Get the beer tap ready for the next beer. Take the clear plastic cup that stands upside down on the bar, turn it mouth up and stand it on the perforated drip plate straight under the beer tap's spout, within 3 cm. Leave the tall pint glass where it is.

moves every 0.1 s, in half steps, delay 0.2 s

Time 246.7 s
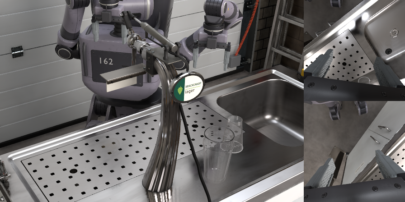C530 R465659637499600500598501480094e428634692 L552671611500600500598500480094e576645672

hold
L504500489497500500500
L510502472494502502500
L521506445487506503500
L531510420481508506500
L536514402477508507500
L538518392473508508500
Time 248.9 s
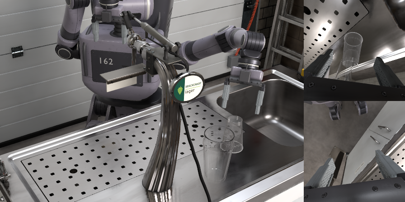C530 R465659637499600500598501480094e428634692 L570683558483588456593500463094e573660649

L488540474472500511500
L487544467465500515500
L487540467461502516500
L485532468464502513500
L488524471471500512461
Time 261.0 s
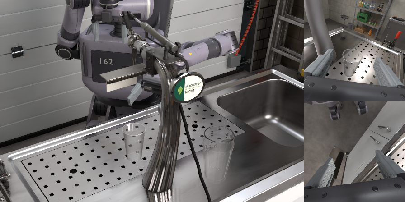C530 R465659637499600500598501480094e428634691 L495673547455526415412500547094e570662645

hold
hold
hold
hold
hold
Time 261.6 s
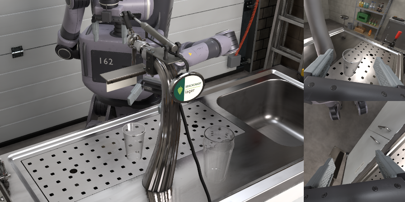C530 R465659637499600500598501480094e428634691 L495673547455526415412500547094e570662645

done
